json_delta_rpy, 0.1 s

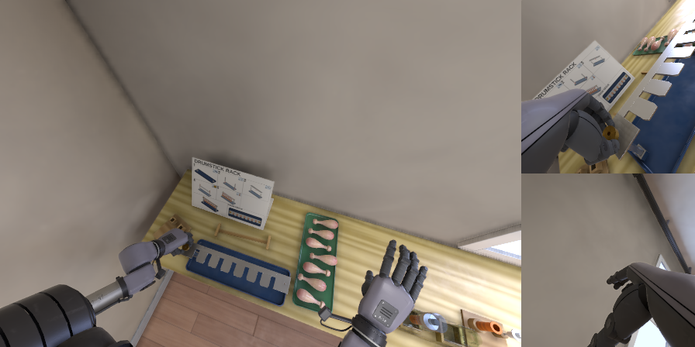R 447 -165 519, 89 -5 -45, 45 1 89, 96, tips 15 -12 123, 26 105 124, 5 106 125, -16 106 122, -40 102 103. L 202 394 197, 0 0 -100, -100 10 0, 19, tips 15 -29 124, 22 -63 125, 5 -63 125, -12 -43 56, -28 -40 51. Base. Camera 218 38 1043, 45 30 -84, 55 -83 0

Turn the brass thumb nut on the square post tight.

{"left": {"position": {"x": -0.2, "y": -0.2, "z": -0.4}, "rotation": {"roll": 0.0, "pitch": 0.1, "yaw": -8.4}, "grip": 0.04, "thumb": {"thumb_x": 0.0, "thumb_y": -2.0, "thumb_z": -1.0}, "index": {"index_x": 0.0, "index_y": 1.0, "index_z": 0.0}, "middle": {"middle_x": 0.0, "middle_y": 1.0, "middle_z": -0.5}}}
